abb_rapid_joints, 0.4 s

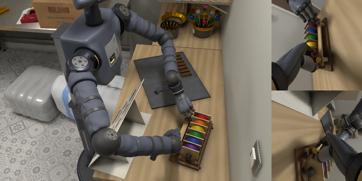R joints 74 51 -110 90 134 -43 -131, 477 -180 79, 35 27 -89, -62 79 -1, 12, tips 15 27 124, 15 63 126, 7 43 73, -10 40 65, -21 39 59. L joints 47 31 -81 105 20 -51 8, 498 19 78, 40 16 -90, -38 92 0, 12, tips 15 -28 124, 16 -66 126, 6 -43 74, -10 -40 66, -21 -39 59. Torso joints 844. Base. Camera 569 -931 1170, -25 67 -69, 95 31 -4
T_ROB_R: MoveAbsJ [74.4,51.4,-110.2,89.9,133.7,-43.2,-130.7], vmax, fine, tool0;
T_ROB_R: g_MoveTo 11.6;
T_ROB_R: Set_thumb [15.3,26.6,124.3];
T_ROB_R: Set_index [15.2,62.9,125.5];
T_ROB_R: Set_middle [6.6,43.3,73.4];
T_ROB_R: Set_ring [-9.7,40.4,65.5];
T_ROB_R: Set_little [-21.3,39.1,59.4];
T_ROB_L: MoveAbsJ [46.5,31.2,-80.9,105.2,20.3,-51.3,8.4], vmax, fine, tool0;
T_ROB_L: g_MoveTo 12.0;
T_ROB_L: Set_thumb [15.2,-27.7,123.8];
T_ROB_L: Set_index [15.6,-66.2,126.1];
T_ROB_L: Set_middle [6.0,-43.2,73.7];
T_ROB_L: Set_ring [-9.7,-40.2,66.1];
T_ROB_L: Set_little [-21.2,-39.4,59.2];
Set_torso [844.3];
Set_base [0.0,0.0,0.0];

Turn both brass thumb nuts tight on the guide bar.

T_ROB_R: MoveAbsJ [79.8,54.3,-120.7,100.7,127.1,-18.4,-106.8], vmax, fine, tool0;
T_ROB_R: g_MoveTo 0.0;
T_ROB_R: Set_thumb [17.2,50.3,117.0];
T_ROB_R: Set_index [19.4,42.2,117.1];
T_ROB_R: Set_middle [6.7,43.6,69.1];
T_ROB_R: Set_ring [-9.8,40.3,61.1];
T_ROB_R: Set_little [-20.4,40.2,55.0];
T_ROB_L: MoveAbsJ [59.3,35.2,-93.6,100.5,47.6,-31.8,-20.7], vmax, fine, tool0;
T_ROB_L: g_MoveTo 0.0;
T_ROB_L: Set_thumb [17.6,-50.0,117.7];
T_ROB_L: Set_index [18.8,-42.9,117.5];
T_ROB_L: Set_middle [6.0,-43.2,68.9];
T_ROB_L: Set_ring [-9.7,-40.6,61.3];
T_ROB_L: Set_little [-20.4,-40.4,55.0];
Set_base [-0.1,0.0,0.0];
